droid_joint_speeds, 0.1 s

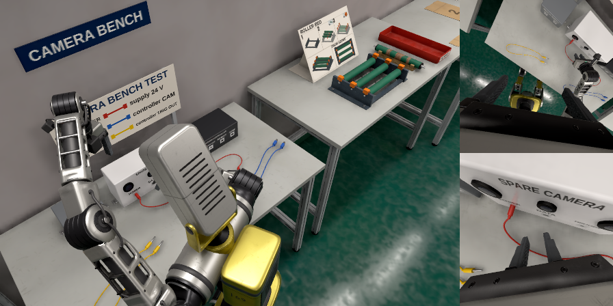R joints 18 34 -8 111 35 -95 12, 479 -297 91, 43 5 -90, 11 -99 0, 30. L joints 144 -3 -109 43 -37 115 -130, 404 0 544, 0 0 -100, 0 -100 0, 110. Torso joints 427. Base. Camera -249 434 1281, 32 -61 -72, -90 -43 -4

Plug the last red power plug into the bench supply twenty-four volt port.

[-0.44, 0.40, 0.44, 0.11, 0.68, 0.21, -0.79, 0.73, 0.01, 0.00, 0.00, 0.01, 0.00, 0.00, 0.01, 0.00, 0.000, 0.000, 0.000, 0.00]
